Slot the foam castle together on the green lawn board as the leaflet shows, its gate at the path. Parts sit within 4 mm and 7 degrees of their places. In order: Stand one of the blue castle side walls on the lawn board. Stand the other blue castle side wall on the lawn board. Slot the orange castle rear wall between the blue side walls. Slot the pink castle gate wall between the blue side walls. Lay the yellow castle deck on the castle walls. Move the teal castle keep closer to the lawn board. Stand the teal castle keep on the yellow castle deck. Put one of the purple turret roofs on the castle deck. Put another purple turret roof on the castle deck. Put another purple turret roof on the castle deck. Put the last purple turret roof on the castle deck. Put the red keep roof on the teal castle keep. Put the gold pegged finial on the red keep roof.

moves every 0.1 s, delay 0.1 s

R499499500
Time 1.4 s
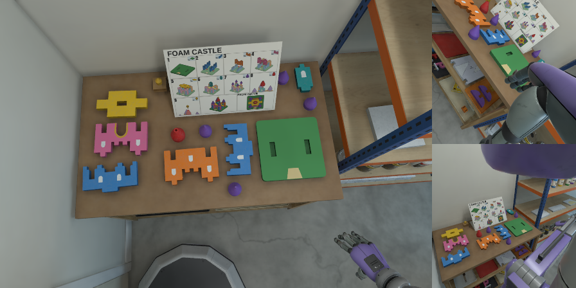C574 R598746228500600500457500590093t515490622i521603619m504605623r487605619l472601598e589698199

hold
Ri501500500r500493502l500498501
Ri502500500m501500500r500464501l501481507
Rm502500500r501441485l504457503
Ri502500500m502500500r503437465l509439482
Rr505459461l509450468
Rr503482470l507472469
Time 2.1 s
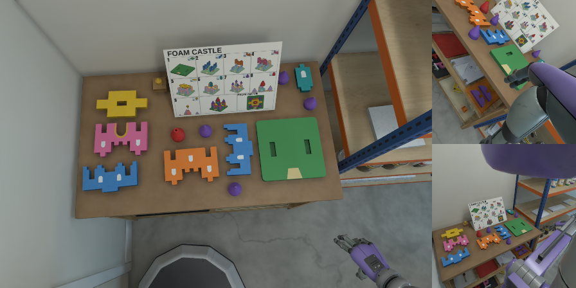C574 R598746228500600500457500590093t515490622i524603619m506605623r490541600l477549597e589698199

Rr501497490
Rr500499493l502498494
R497497502501502497500t500504501i500499501m500498501l501499497
R495493503502504494500t500509502i500497501m500496501r500498496l501499496
R488491507503506490500t500503500i500499500m500499500r500499498l500500499
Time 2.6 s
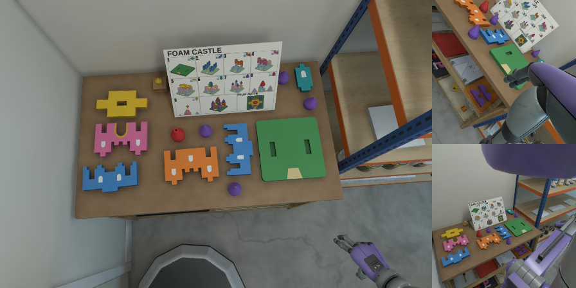C574 R597745229503600501459500591093t515492622i524603619m506604623r491532579l482533571e585696198

R481491514504508488500t500505501i500498501m500497500r500499497l501500499
R471493522504506489500t500495499i500501500m500502499r500501500l500500502
R462494529503502493500t500496499i500501500
R456495532502499497500
R455496533502497499500
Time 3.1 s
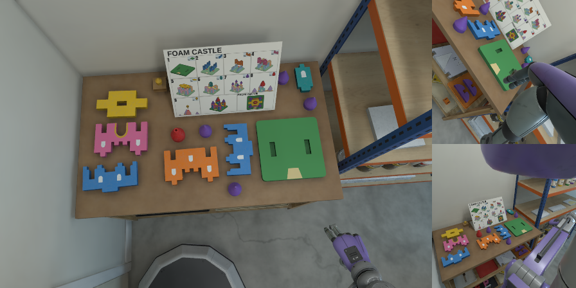C574 R584742240519598505467501594093t515493622i524602620m506604623r491532578l482532571e561694205

R455497532501496500500
R455497531501495501500
R454497530501494502500
R454498530501493502500
R456497532501493502500
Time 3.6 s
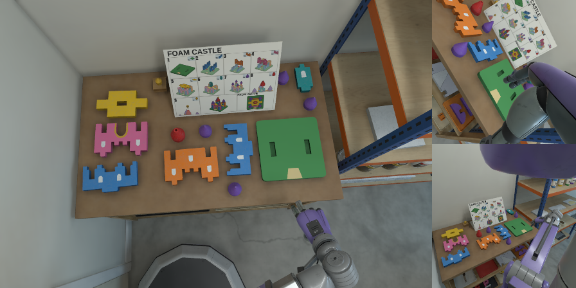C574 R560740257519598508459500591093t515491622i524602620m506604623r491532578l482532571e542694218

R459496535501493502500
R459496536501493502500
R459497535501492502500
R457497533501492502500
R456497531500492502500
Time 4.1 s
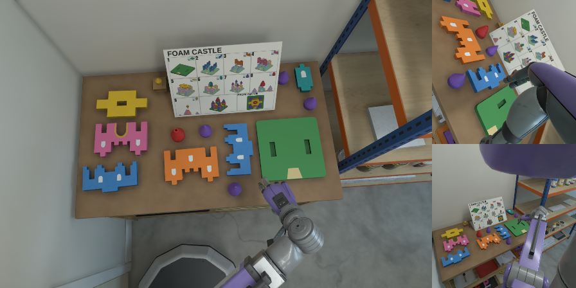C574 R537739276515598511447499585093t515491622i524602620m506604623r491532578l482532571e527693234

R455497530500492502500
R454497528501492502500
R452498525500492502500
R451498523500492502500
R451498521500492503500
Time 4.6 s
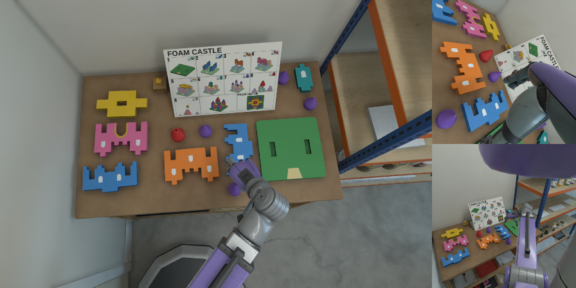C574 R512737292511599512435498576093t515491622i524602620m506604623r491532578l482532571e511692248

R449499519500491503500
R449499516499491502500
R448499513499491502500
R447500511499492503500
R446500509499492503500
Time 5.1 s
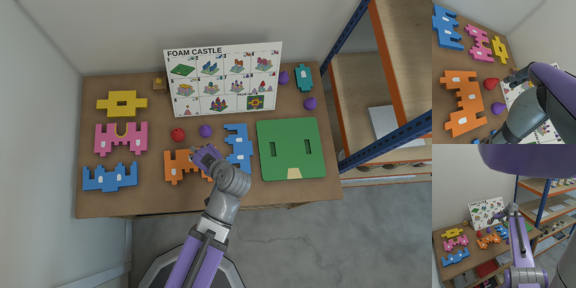C574 R484737301506599512424497565093t515491622i524602620m506604623r491532578l482532571e493692258

R446500506498491503500
R447501503498491502500
R446501501498491502500
R447501498498491503500
R447501495497491503500
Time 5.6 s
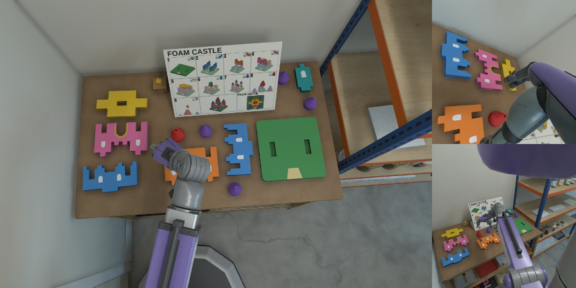C574 R454737303501600509415496552093t515491622i524602620m506604623r491532578l482532571e473692263

R447501493497491502500
R446501491496491502500
R448502489496492502500
R448502489496492502500
R448501492495491501500
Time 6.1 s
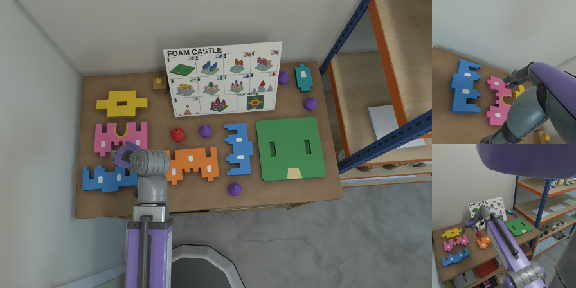C574 R425738299498600503408497539093t515491622i524602620m506604623r491532578l482532571e452693266

R450500496494491501500
R455499498493492501500
R463499499493492500500
R473499500492493499500
R485499500494496500500
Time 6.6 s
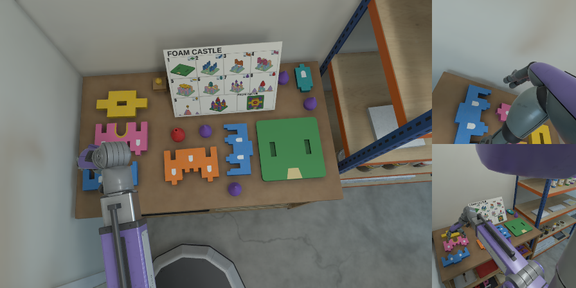C574 R401739297499600491403501524093t515491622i524602620m506604623r491532578l482532571e433692275

hold
hold
R501499500
hold
hold
hold
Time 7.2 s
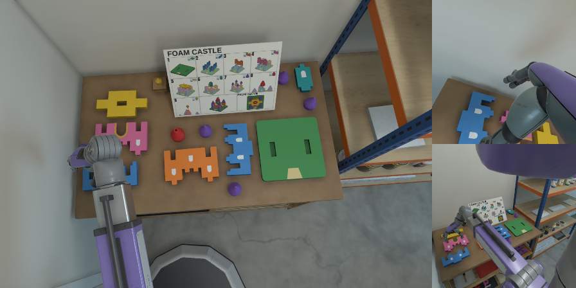C574 R398738297499599487402502522093t515491622i524602620m506604623r491532578l482532571e432692277

R502499500
hold
hold
hold
B497497500
B490489500
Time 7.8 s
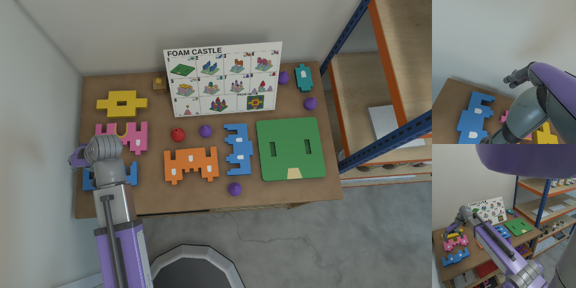C574 R399739297499599487402502522093t515491622i524602620m506604623r491532578l482532571e433692277

B480478499
B472469499
B465462499
B462458499
B461457499
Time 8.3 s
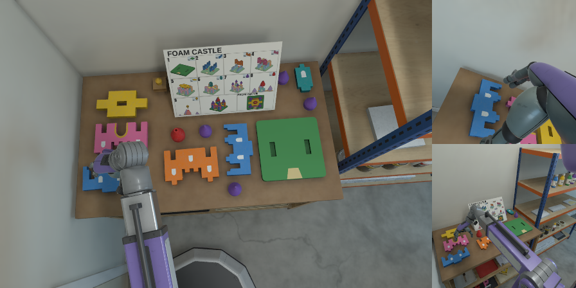C574 R422738290499599487402502522093t515491622i524602620m506604623r491532578l482532571e456692270

B464460500
B468465500
B476473499
B485483499
hold
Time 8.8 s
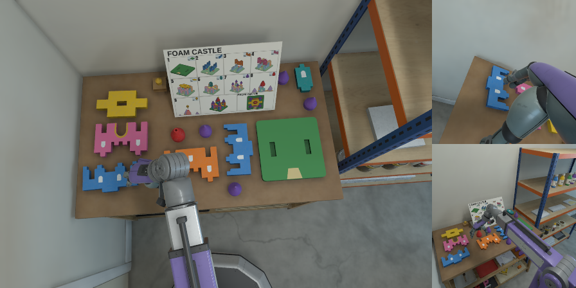C574 R445738284499599487403502522093t515491622i524602620m506604623r491532578l482532571e478692263

hold
hold
hold
hold
hold
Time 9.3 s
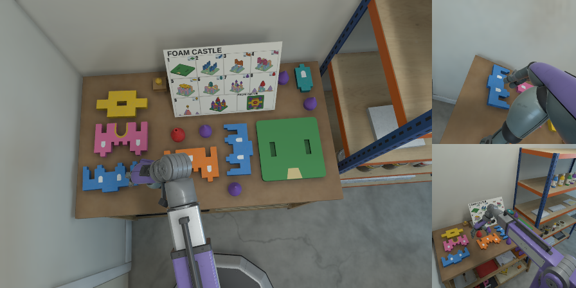C574 R444738284499599487403502522093t515491622i524602620m506604623r491532578l482532571e478692263

hold
R489505504500498500500
R476511508499496500500
R466515511499495501500
R461518513500495501500
R458520514500494501500
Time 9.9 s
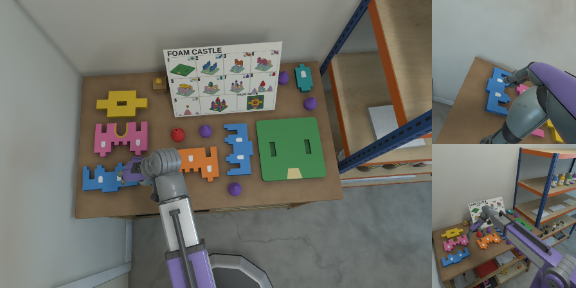C574 R433744288500599486401502516093t515491622i524602620m506604623r491532578l482532571e466697271

R456521514499494501500
R454521515500495501500
R454522515500495501500
R455523515500494501500
R455523515500494501500
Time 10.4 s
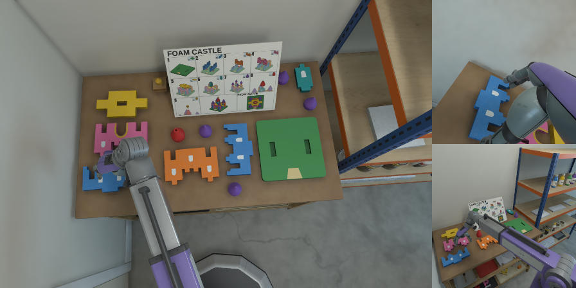C574 R408756296501599484400502505093t515491622i524602620m506604623r491532578l482532571e443708285

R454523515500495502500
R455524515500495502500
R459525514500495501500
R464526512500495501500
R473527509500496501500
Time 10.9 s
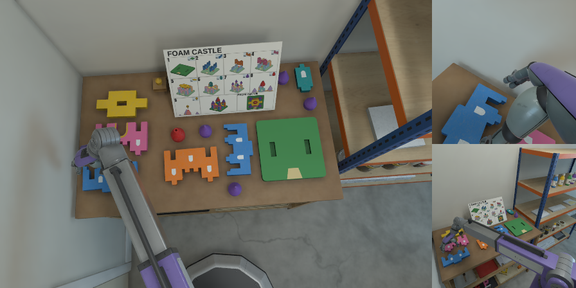C574 R384770305502599483400501495093t515491622i524602620m506604623r491532578l482532571e421721298

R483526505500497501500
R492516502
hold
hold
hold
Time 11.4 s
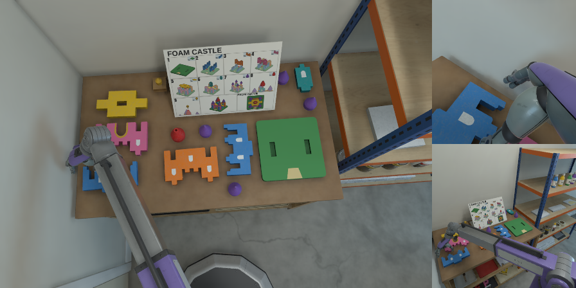C574 R377779307502598483400500491093t515491622i524602620m506604623r491532578l482532571e417727300

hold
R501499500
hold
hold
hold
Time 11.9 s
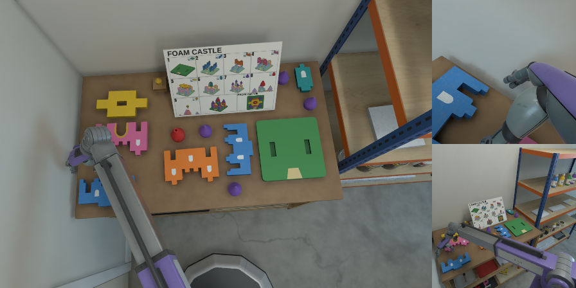C574 R377779307502599483400500491093t515491622i524602620m506604623r491532578l482532571e417727300

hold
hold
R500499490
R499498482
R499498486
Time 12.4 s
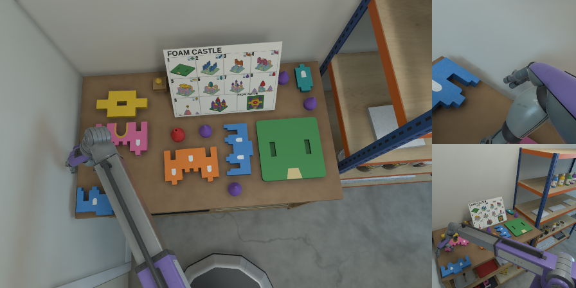C574 R377779305502599483400500491093t515491622i524602620m506604623r491532578l482532571e416727297

hold
hold
hold
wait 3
R502498499
hold
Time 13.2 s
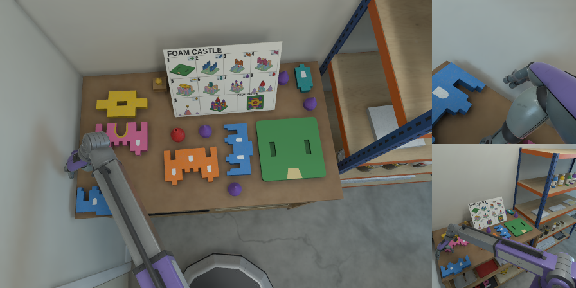C574 R377779302502599483400500491093t515491622i524602620m506604623r491532578l482532571e416727296

hold
hold
R509497501501504499500
R519495504503509498500
R530493508504513497500
R539492511505515496500
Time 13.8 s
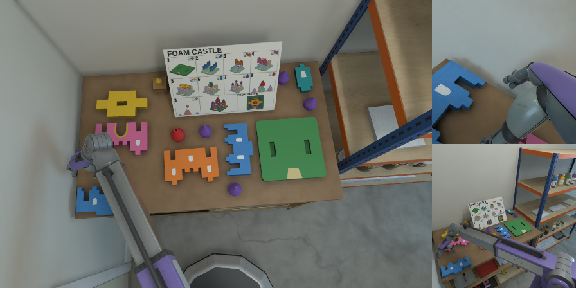C574 R382778304503599485400503500093t515491622i524602620m506604623r491532578l482532571e423725292

R546491513505516496500
R549490514505516496500
R551490515506516495500
R551491515506516495500
R552491515505516495500
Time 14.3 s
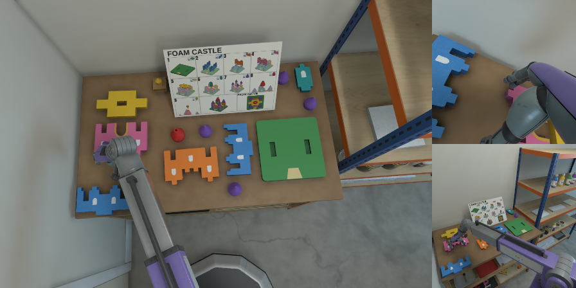C574 R408774311507600493405509531093t515491622i524602620m506604623r491532578l482532571e444719286

R552491515505516495500
R551491516506515495500
R552492516506515495500
R551493515505516495500
R552492515505516495500
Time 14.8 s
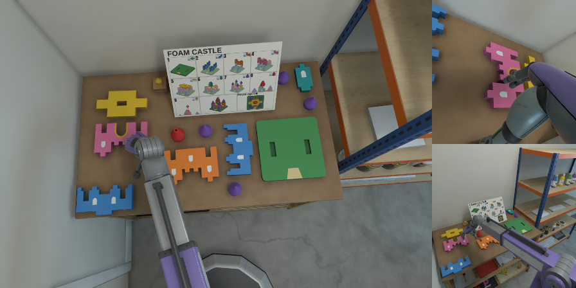C574 R436769320514599500419512558093t515491622i524602620m506604623r491532578l482532571e463714283

R551492516505515495500
R552493516505515495500
R552494516505516494500
R551494516506516494500
R551495516506516495500
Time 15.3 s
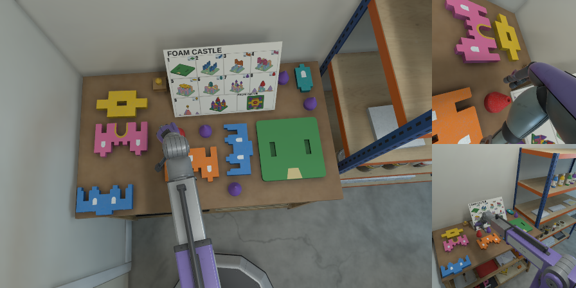C574 R464766329523597503441512580093t515491622i524602620m506604623r491532578l482532571e478712282

R551496516505516495500
R551498516505516495500
R551499516506516494500
R551502516506517494500
R549506515506517494500
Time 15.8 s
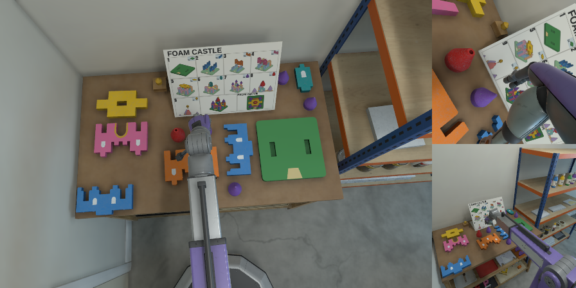C574 R492765337532595504469507595093t515491622i524602620m506604623r491532578l482532571e492714285

R545513514506517494500
R538520512505515495500
R524528508504511496500
R511530504502506497500
R503519501
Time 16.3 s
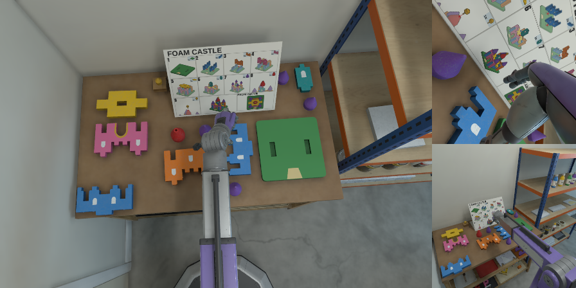C574 R512775343540592502495500600093t515491622i524602620m506604623r491532578l482532571e497726290

R500507500
R500500499501500500500
hold
hold
hold
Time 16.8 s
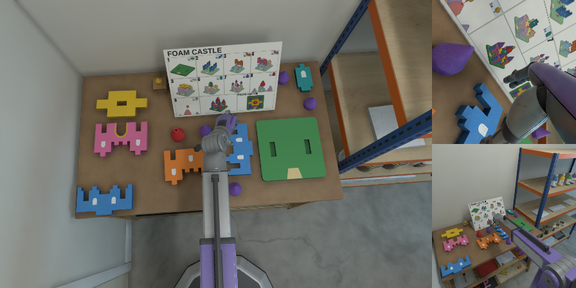C574 R512779343541591502496500600093t515491622i524602620m506604623r491532578l482532571e497728289

hold
hold
R499500500
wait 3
R500509499
R500518499
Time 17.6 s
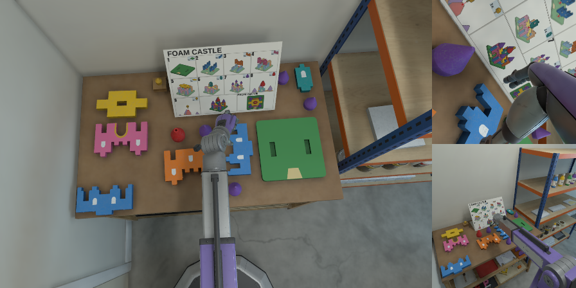C574 R512781343541591502496500600093t515491622i524602620m506604623r491532578l482532571e497729290

R500522499
R500520500
R500517499
R500513499
R500508499
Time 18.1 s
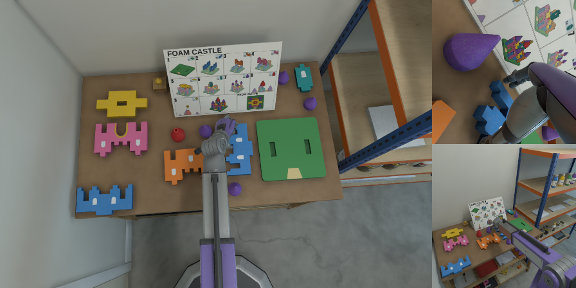C574 R512791343541591502496500600093t515491622i524602620m506604623r491532578l482532571e497738290

R500506499
hold
hold
hold
Rt500504500i500497501m500496500
Rt500507500i500494502m500493500
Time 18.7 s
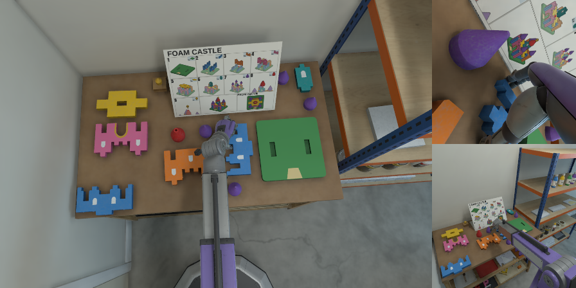C574 R512793343541591502496500600093t515492622i524602620m506604623r491532578l482532571e497740290

Rt500510500i500491502m500490500
Rt500502500i500499500m500498500r500499499l501500500
Rt500506501i500498501m500498501r500499497l501500498
Rt500511501i499495501m500497500r500499496l502499496
R500494500t501513501i499493502m500495501r500499496
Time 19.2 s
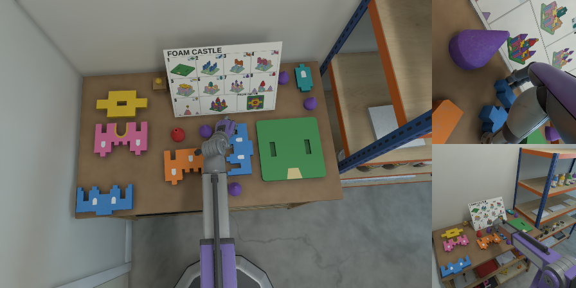C574 R512793343541591502496500600083t515499622i524598621m506596623r491531577l482532569e497740290

R500484500i499492502m500495500r500499496l502499496
R502475499499500502500t501512500m500495500r500499496l502499496
R505470499499500506500i500492502m500495500r500499496
R510471499499500511500t501513500r500499496l501499496
R516476499499500515500r500499496l501500497
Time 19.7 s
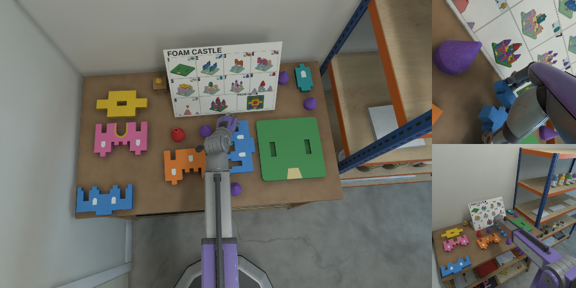C574 R514781343532595501496500600081t515499622i524596621m506594623r492530572l484530563e502728290

R520480500499500517500
R522482500499500518500i499494501r500499496l500500498
R522484499499500518500
R522485499499500519500r500499496l500500498
R523485499499500519500
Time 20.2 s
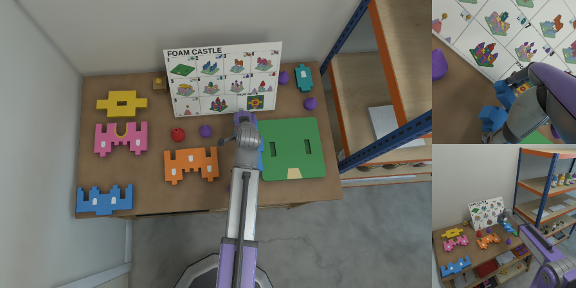C574 R524772343499600500495500600080t515500622i524596621m506594623r492528568l483530559e525719291

R523486499499500518500r500500496l501501499
R524487499499500518500
R523488500499500519500
R523488500499500519500
R523489499499500518500
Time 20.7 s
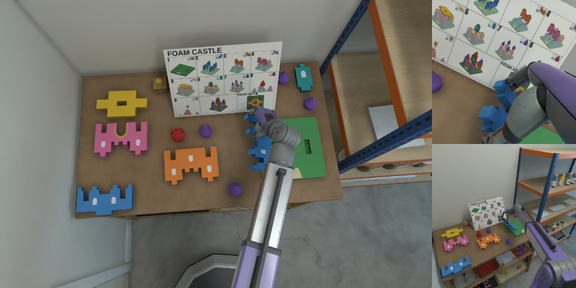C574 R535765343466594498495500600080t515500622i524596621m506594623r492528565l483530557e549717292

R523490499499500518500
R523492499499500519500
R522493499499500519500
R521493499499500518500
R520495499499500518500
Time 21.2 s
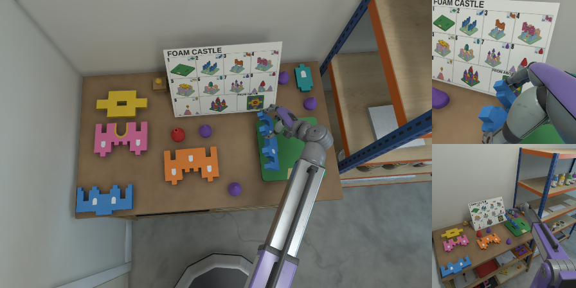C574 R546760342436577497495500600080t515500622i524596621m506594623r492528565l483530557e571721294

R519498499499500517500
R515502499499500515500
R511507499499500513500
R507513499499500510500
R503517499
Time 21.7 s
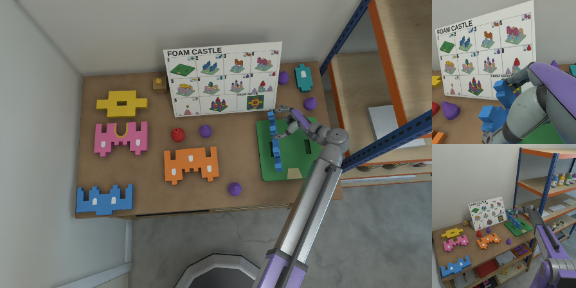C574 R553762342418557496495500600080t515500622i524596621m506594623r492528565l483530557e585733295

R500514500
R499507500500500500500
hold
hold
hold
R500499499
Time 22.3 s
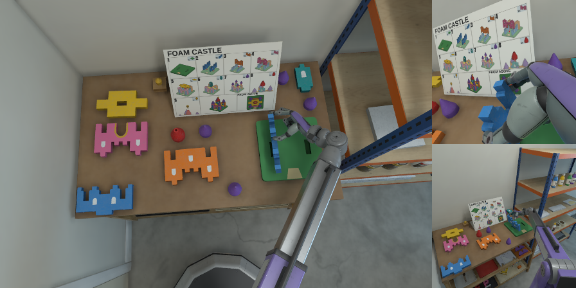C574 R553766342417556496495500600080t515500622i524596621m506594623r492528565l483530557e585737295

R500499499499500501500
R500500499498501504500
R501502500499501504500
R500507500
R499509499500500501500
R499508499
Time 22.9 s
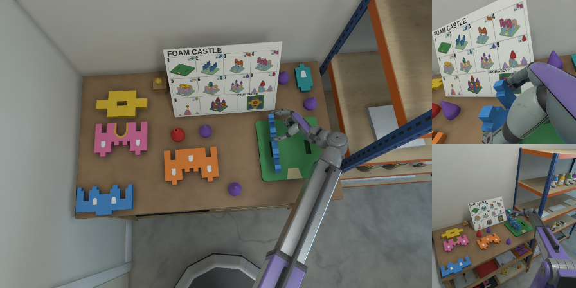C574 R553768342415552496496501600080t515500622i524596621m506594623r492528565l483530557e586740295

R499505499
R498502499500500501500t500513500i500495501r500501497l500501500
R499501499499500503500
R503502499499500506500
R506504500500500508500
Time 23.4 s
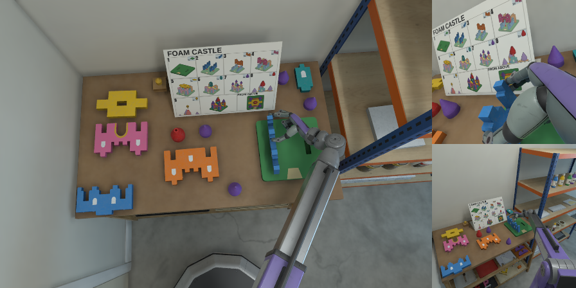C574 R553771342413549495496502600080t514500622i524596621m506594623r492529564l483531556e587744296

R507505500500500508500
R507506500499500507500
R506506500499500506500
R503504500500500504500
R501503499
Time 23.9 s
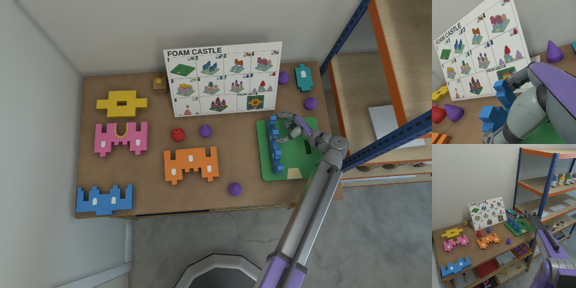C574 R556773342407537495495502600080t514500622i524596621m506594623r492529564l483531556e592752296

hold
R499501499
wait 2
R499499499t500509501i499496501r500500499
Rt500503500i500499500m500499500r500500499
Rt500499500i500501500m500501500r499500500l500500499
R500498500r499500500l500500499
Rt500499500i500501500m500501500r500500499l500500501
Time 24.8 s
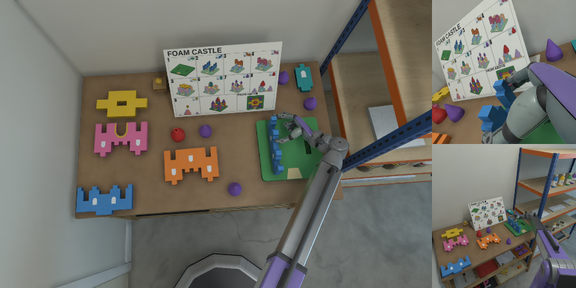C574 R556774342407536495495502600083t516499622i525597621m506595623r492529564l483531556e592752296

Rt500499500m500501500r501500500l500500501
R499499499t500497500i500503499m500503500
Rt500492500i500506498m500507500r500500503l500500502
Rr499499506l501499506
Rt500496500i499502499r499501510l500500510
Rm500502500r499500506l500500507
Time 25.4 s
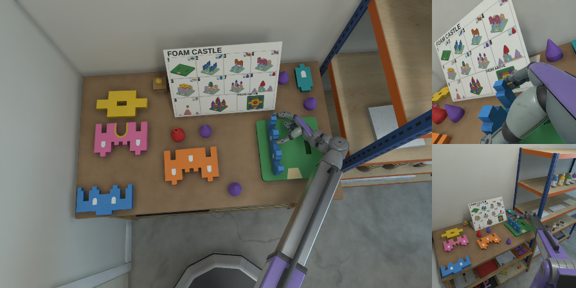C574 R556774342407536495495502600093t516491622i525603619m506602623r492529568l483531560e592752296

R499499499
Rr500501503l500501502
Rr500502504l500501502
Rr500502504l500501502
Rl500501505
R499493500t499500500
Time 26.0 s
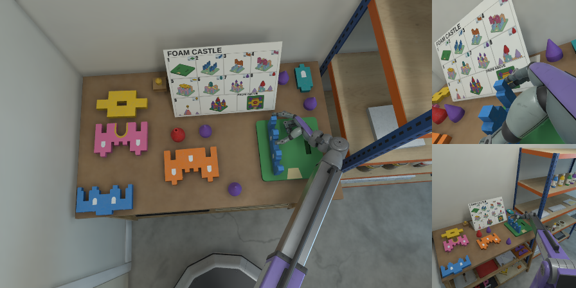C574 R556774342407536495495502600093t516491622i524602619m506604623r492531577l482532567e592752296

R499482500r500500501
R499471499501500499500
R499462499503500498500
R497455499505499497500
R495448498507499495500
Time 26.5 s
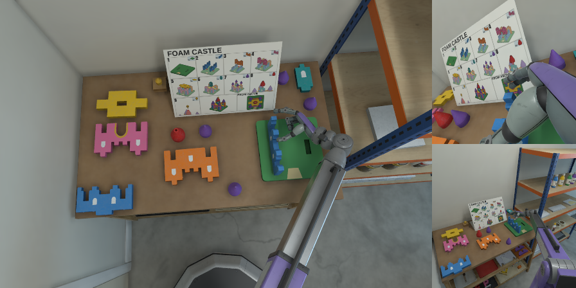C574 R556760342408539496495499600093t515491622i524602619m506604623r492531578l482532570e591737296

R488446497508498493500
R480448497509496492500
R470454496509494491500
R460463494508492491500
R452472493507490490500
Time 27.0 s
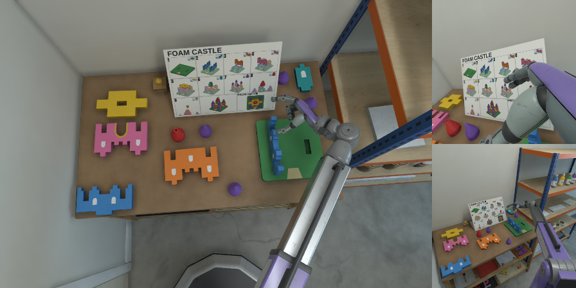C574 R546734341415553496487485598093t515491622i524602619m506604623r492531578l482532570e579712295

R449480492507489491500
R447487490507489491500
R445492489506489492500
R445496488505489492500
R445499486505488492500
